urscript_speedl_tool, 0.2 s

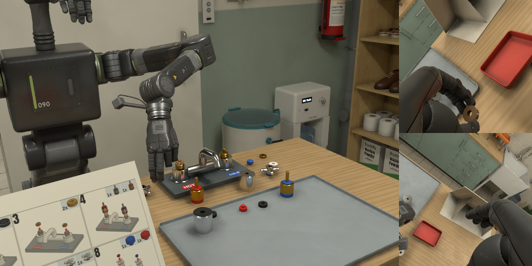R -283 62 1001, 0 100 0, 47 0 -89, 96, tips 15 -12 123, 21 106 124, 4 106 125, -13 107 122, -28 104 102. L -122 449 937, -1 100 0, -13 0 99, 17, tips 16 -29 124, 24 -62 126, 7 -60 125, -10 -43 56, -22 -42 51. Camera 1402, -1 34 94, 100 4 0

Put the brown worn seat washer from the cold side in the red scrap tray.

speedl(in_tool([0.000, 0.000, 0.000, 0.00, 0.00, 0.00]), a=5) # right
rq_move(0) # right
set_thumb([0.000, 0.000, 0.000]) # right
set_index([0.000, 0.000, 0.000]) # right
set_middle([0.000, 0.000, 0.000]) # right
set_ring([0.000, 0.000, 0.000]) # right
set_little([0.000, 0.000, 0.000]) # right
speedl(in_tool([0.168, -0.158, 0.045, 0.00, -0.01, 0.51]), a=5) # left
rq_move(251) # left
set_thumb([0.000, 0.000, 0.000]) # left
set_index([0.000, 0.000, 0.000]) # left
set_middle([0.000, 0.000, 0.000]) # left
set_ring([0.000, 0.000, 0.000]) # left
set_little([0.000, 0.000, 0.000]) # left
